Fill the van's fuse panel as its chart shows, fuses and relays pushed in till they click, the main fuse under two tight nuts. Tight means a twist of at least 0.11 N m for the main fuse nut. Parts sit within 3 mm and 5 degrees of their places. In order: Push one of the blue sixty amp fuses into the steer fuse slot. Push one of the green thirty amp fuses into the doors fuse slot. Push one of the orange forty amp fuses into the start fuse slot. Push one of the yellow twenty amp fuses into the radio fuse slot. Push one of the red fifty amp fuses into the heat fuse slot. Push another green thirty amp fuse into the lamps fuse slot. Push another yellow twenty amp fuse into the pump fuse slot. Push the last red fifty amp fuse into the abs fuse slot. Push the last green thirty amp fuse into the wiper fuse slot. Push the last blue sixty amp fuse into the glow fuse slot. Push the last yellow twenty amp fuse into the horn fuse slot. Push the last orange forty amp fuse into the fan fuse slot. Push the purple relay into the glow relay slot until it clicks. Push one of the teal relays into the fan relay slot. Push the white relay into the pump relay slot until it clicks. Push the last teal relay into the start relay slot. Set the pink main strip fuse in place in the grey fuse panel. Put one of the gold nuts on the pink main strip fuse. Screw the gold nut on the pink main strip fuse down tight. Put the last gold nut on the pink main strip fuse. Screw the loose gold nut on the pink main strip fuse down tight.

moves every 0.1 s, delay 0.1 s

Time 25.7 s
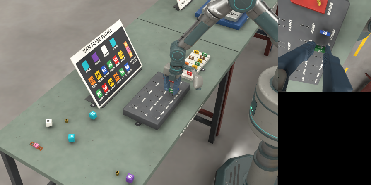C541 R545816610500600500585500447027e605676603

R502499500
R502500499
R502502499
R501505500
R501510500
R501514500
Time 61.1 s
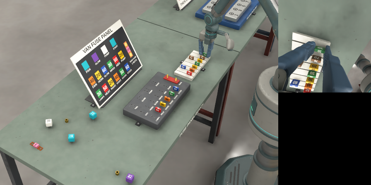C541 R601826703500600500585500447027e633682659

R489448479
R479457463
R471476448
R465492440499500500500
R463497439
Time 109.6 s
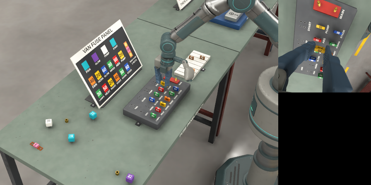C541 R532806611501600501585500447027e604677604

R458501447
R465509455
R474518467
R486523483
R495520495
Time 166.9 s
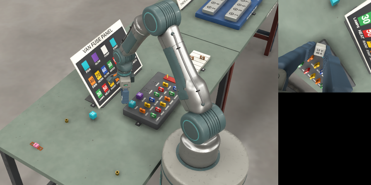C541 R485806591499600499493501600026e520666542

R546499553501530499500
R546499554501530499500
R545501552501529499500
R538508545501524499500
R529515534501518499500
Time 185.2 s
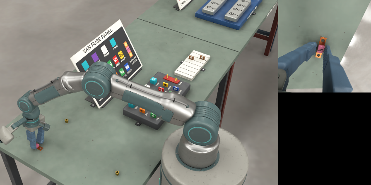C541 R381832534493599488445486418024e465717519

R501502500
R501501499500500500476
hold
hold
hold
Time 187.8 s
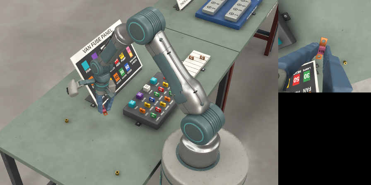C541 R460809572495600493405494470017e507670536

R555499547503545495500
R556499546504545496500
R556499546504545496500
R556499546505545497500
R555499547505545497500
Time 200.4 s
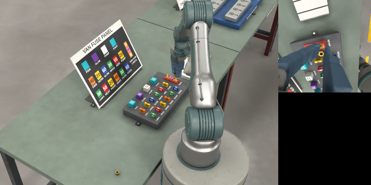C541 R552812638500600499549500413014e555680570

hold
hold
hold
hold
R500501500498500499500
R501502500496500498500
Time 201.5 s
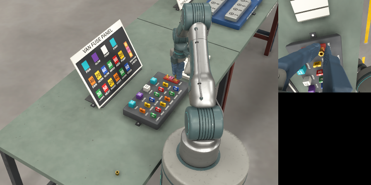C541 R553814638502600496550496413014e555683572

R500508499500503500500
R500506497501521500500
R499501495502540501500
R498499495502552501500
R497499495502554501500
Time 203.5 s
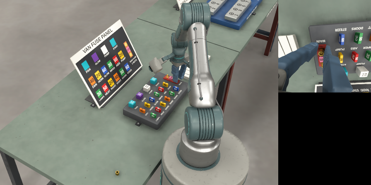C541 R549818636500600500424500436020e554682571

R506496499500440500500
R507498501500440500500
R507499503500440499500
R506498504500440499500
R504499505500439499500
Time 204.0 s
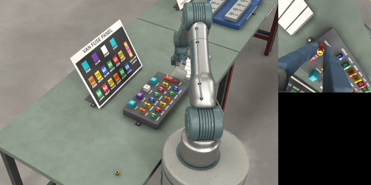C541 R552817636500600500515500401020e555682571

R502500506500439500500
R500503507500440500500
R499503506500453500493
R499501503501475500500
R500499500501492500500
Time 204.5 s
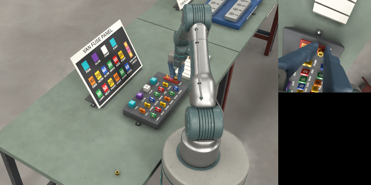C541 R552818640500600499589500454015e555684573

hold
R501498497500513500500
R501498495500536500500
R501498493500553500500
R500498492500560500500
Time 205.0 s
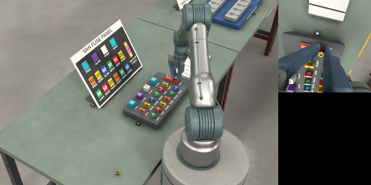C541 R553818639500600500573500432014e555684573

R498498493500561501500
R497498493500561501500
R496498494500560501500
R495498495500560501500
R494498497500560501500
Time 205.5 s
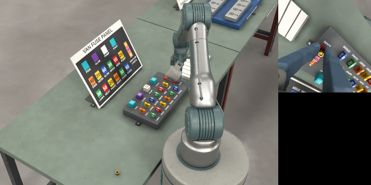C541 R551818636501600500467500406014e555682572

R494498498500560501500
R495498499501548501505
R497498500501525501500
R499498500501507501500
hold
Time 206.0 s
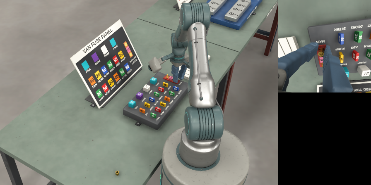C541 R549818636500600500417500444019e554682571

R502498498500487500500
R503495497500465500500
R505494497500447500500
R507496499500440500500
R507498502500439500500
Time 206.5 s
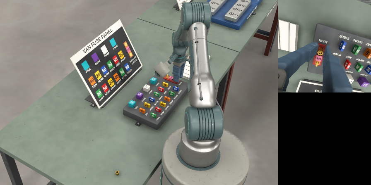C541 R551817635500600500464500407019e555681571

R506499504500440499500
R505499504500440499500
R505499504500440499500
R503500506500439500500
R500502507500440500500
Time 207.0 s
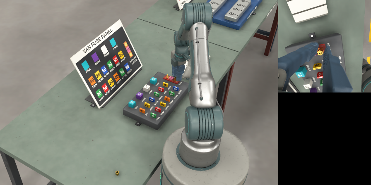C541 R553817638500600500554500416019e555682572

R498503506500452500493
R499501503501474500500
hold
hold
R501499497500513500500
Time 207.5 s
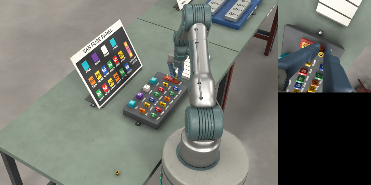C541 R552818640500600500590500457014e555684573

R501499495500536500500
R501499493500554500500
R500499492500560500500
R498498493500560501500
R497498493500560501500
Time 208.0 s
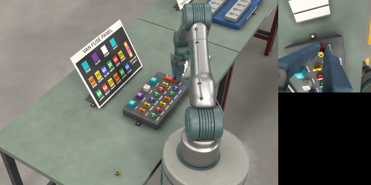C541 R553818638501600500539500408014e555683573

R496498494500560501500
R495498495500560501500
R494498497500560501500
R494498498500561501500
R495498499501548501506
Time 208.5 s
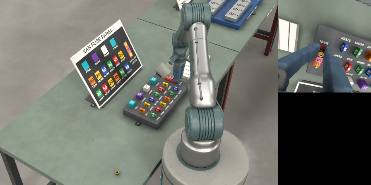C541 R550818636500600499432500427014e554682572

R497498500501525501500
R499498500501507501500
hold
hold
hold
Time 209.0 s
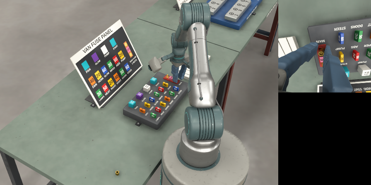C541 R549818636500600500417500444020e554682571

R502498498500487500500
R503496497500465500500
R505495497500447500500
R506496499500441499500
R507497502500440499500
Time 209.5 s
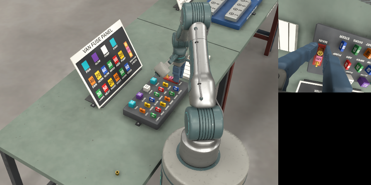C541 R550817635500600500455500411020e554681571

R506498504500439500500
R506499504500439500500
R505499504500440500500
R503500506500440499500
R500502507500440499500
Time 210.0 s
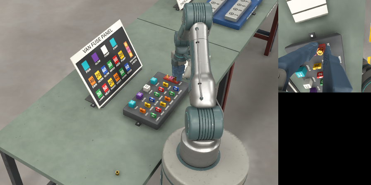C541 R553817638500600500563500422020e556683572

R498503506500452500492
R499501503501474500500
hold
hold
R501499496500513500500
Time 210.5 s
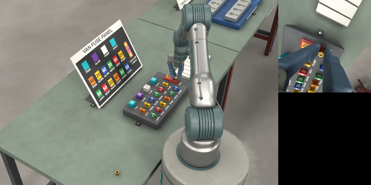C541 R552818640500600500590500457014e555684573

R501499494500535500500
R501499493500554501500
R500499492500561501500
R498499492500562501500
R497499493500561500500
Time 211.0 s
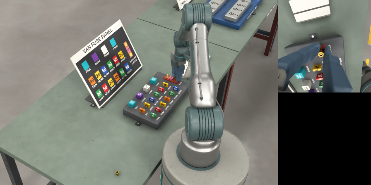C541 R553818638500600500539500408014e555683573

R496499494500561501500
R495499495500560501500
R494499497500560501500
R494498498500560501500
R495498499501548501500
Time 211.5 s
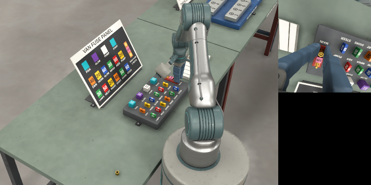C541 R550818636501600499432500427014e554683572

R497498500501526501500
hold
hold
hold
R500498500501499500506
hold
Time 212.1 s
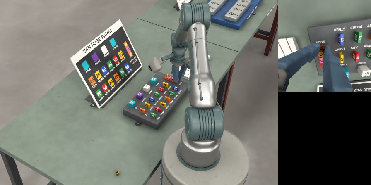C541 R549818635500600499417500445014e554682572

hold
R501499499
R502498498500488500500
R503496497500465500500
R505494497500447500500
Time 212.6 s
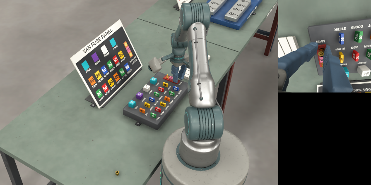C541 R549818636500600500420500440020e553682571

R506496499500440500500
R507498502500440500500
R507499504500440500500
R506498504500440500500
R504498504500439499500
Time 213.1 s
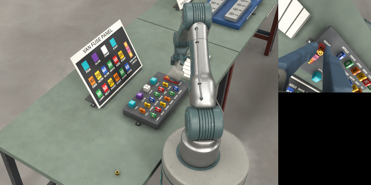C541 R552817636500600500505500400020e555682571

R502500506500439499500
R499503507500440499500
R499503506500453500492
R499501503501474500500
hold
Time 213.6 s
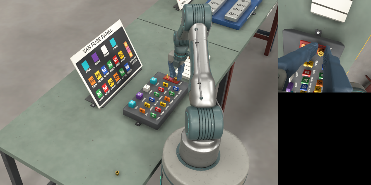C541 R552818640500600499589500454020e555685573

hold
R501499497500514500500
R501499495500536500500
R501499493500553500500
R500499492500559501500
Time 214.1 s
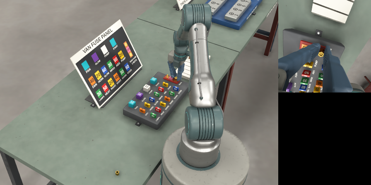C541 R553818640500600500579500439014e555684573

R498499493500561501500
R497499493500561501500
R496499494500560500500
R495499495500560501500
R494499497500560501500
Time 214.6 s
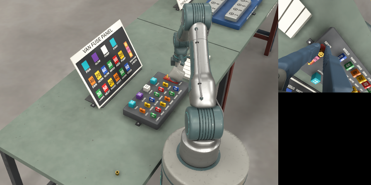C541 R552818637501600500488500401014e555683572

R494499498501560501500
R495499499501548500506
R497499500501526501500
hold
hold
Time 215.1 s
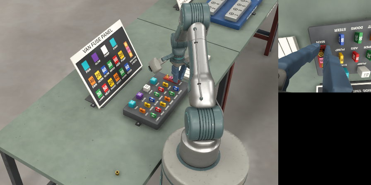C541 R549818636501600500417500444019e553682572

R502497498500487500500
R503495497500465500500
R505494497500447500500
R506496499500440500500
R507498502500439500500
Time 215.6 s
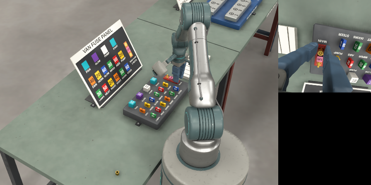C541 R550817635500600500454500411020e554681571

R507499504500439500500
R506499504500440499500
R504498504501440499500
R502500506501440500500
R500502507500439500500
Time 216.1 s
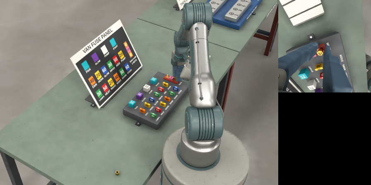C541 R553817637500600500545500411020e555682572

R499503506500452499492
R499501503500474499500
hold
hold
R501499497501513500500
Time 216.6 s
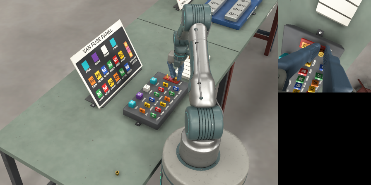C541 R552818640500600500590499457014e555685573

R501499495501535500500
R501500493500553501500
R500500492500560501500
R498499493500561501500
R497499493500561501500
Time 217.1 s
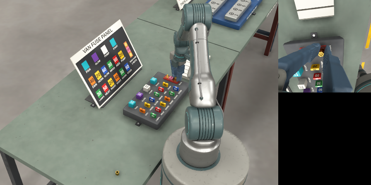C541 R553818638500600500549500413014e555684573

R496499494500561501500
R495499495500560501500
R494499497500560501500
R494499498500560501500
R495499499500548501506
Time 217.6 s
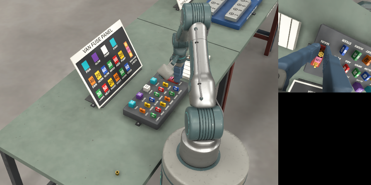C541 R550818636501600500440500420014e554682572

R497499500500525501500
R499499500501507501500
hold
R502497498500487500500
R503495497500465500500
